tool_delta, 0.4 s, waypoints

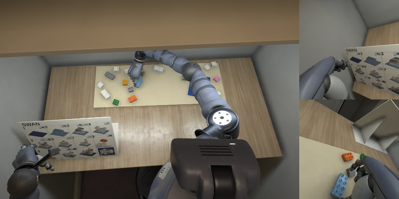R -53 1033 550, 0 100 0, -43 0 -90, 50, tips 15 2 124, 15 91 125, 6 44 74, -10 40 66, -22 39 60. L -402 758 59, 0 100 0, 74 0 -68, 96, tips 15 12 123, 21 -106 124, 4 -106 125, -13 -107 122, -28 -104 102. Camera 1098, 2 93 37, 100 -2 0

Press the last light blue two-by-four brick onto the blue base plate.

R500500515500500500499t500499500i500500500m500500500r500500500l500500500 L500500500
